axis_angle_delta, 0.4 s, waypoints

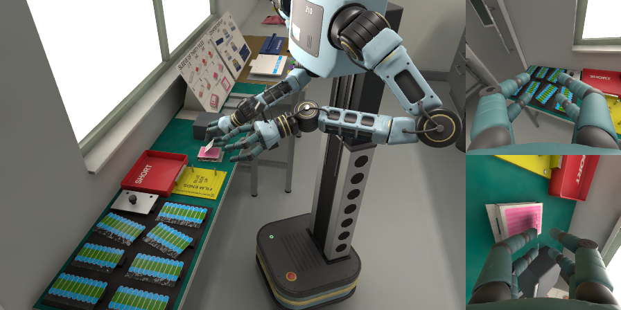R 393 -170 875, 63 -36 -68, 65 -23 72, 16, tips 19 -16 131, 19 16 131, -19 16 131, -19 -16 131. L 421 231 1111, 95 -7 -30, -13 -98 -17, 40, tips 19 28 131, 19 -28 131, -19 -28 131, -19 28 131. Base. Camera 621 986 1675, -21 -77 -60, -96 28 -3

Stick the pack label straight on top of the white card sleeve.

right position: 0.1 0.0 -2.7; rotation: 0.42 0.90 -0.11 17.8; gripper: 1.6; index: 0.0 0.1 0.0; middle: 0.0 -0.1 0.0; ring: 0.0 0.0 0.0
left position: 0.1 0.0 0.0; thumb: 0.0 0.1 0.0; index: 0.0 0.0 0.0; middle: 0.0 0.0 0.0; ring: 0.0 0.0 -0.1
base: 0.0 0.0 0.0
